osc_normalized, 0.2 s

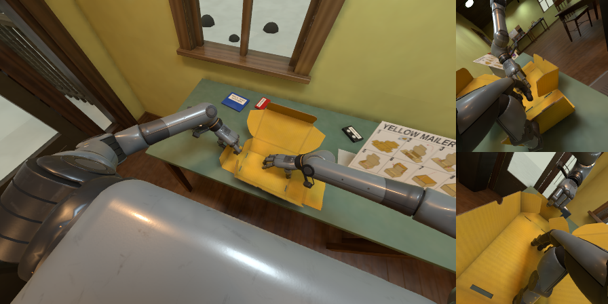R 459 -89 16, 2 3 -100, 14 99 3, 96, tips 17 -14 121, 29 106 123, 6 108 124, -18 107 121. L 461 147 67, -1 -15 -99, 9 99 -15, 27, tips 17 -16 107, 27 -75 109, 6 -44 75, -13 -40 67. Base. Head 21 60. Camera 107 24 696, 47 18 -87, 36 -93 0

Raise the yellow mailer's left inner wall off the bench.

[0.000, 0.000, 0.000, 0.000, 0.000, 0.000, -0.85, 0.000, 0.008, 0.005, 0.000, 0.000, 0.000, 0.000, 0.000, 0.000, 0.000, 0.000, 0.000, -0.008, -0.080, -0.034, 0.036, -0.001, 0.014, 0.52, 0.005, -0.007, -0.001, -0.003, 0.025, 0.000, 0.000, 0.000, 0.000, 0.000, 0.000, 0.000, 0.000, 0.000, 0.002, 0.000, 0.000]
